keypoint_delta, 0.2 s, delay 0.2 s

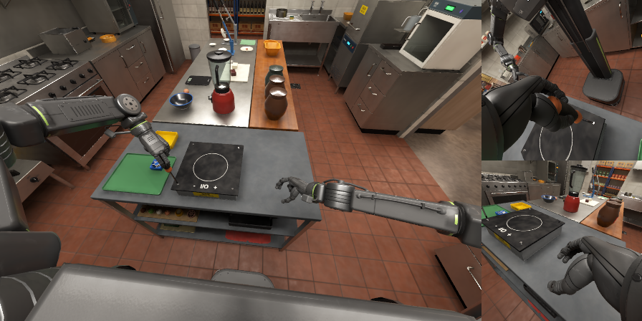R 152 547 275, -52 85 -8, -15 -1 99, 44, tips 12 11 104, 20 67 105, 5 68 105, -8 34 55, -18 33 50. L -289 464 360, 0 100 0, -77 0 64, 24, tips 13 -19 104, 20 -55 105, 5 -58 105, -9 -36 47, -18 -35 43. Base. Head 6 52. Camera 720, 0 78 62, 100 0 0

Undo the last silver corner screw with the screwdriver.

R500500500500500495499500504t500500500i500500500m500500500r500500500l500500500 L500506500510501488489501510t501481494i499507498m500511496r500501500l500500500
